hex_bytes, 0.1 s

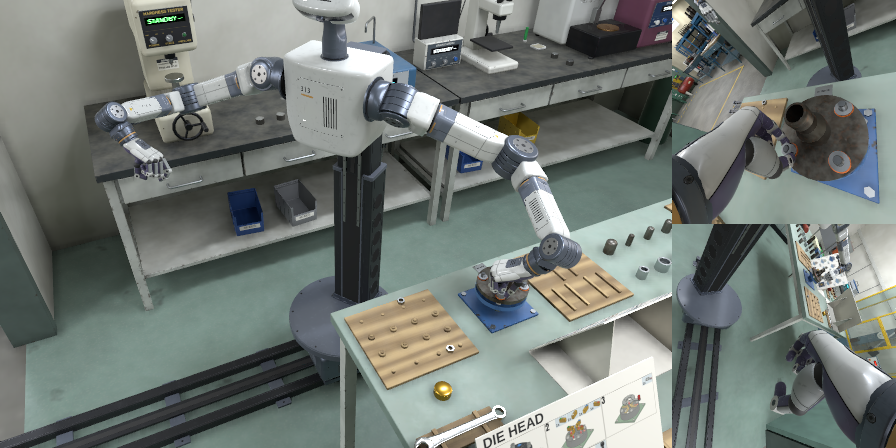R -570 889 1363, -5 97 -25, 98 0 -18, 22, tips 16 21 107, 17 72 108, 7 44 74, -10 40 66, -22 39 60. L 431 1001 993, 0 100 0, 89 0 -46, 6, tips 15 -32 124, 16 -61 126, 7 -44 67, -10 -42 60, -22 -41 55. Base. Camera 1906, 0 61 79, 100 1 0

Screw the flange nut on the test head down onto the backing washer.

800800800800800800C53800800800800800800800800800800800800800800800800800800800800800E8880081C8007FB7E0802800800800800800800800800800800800800
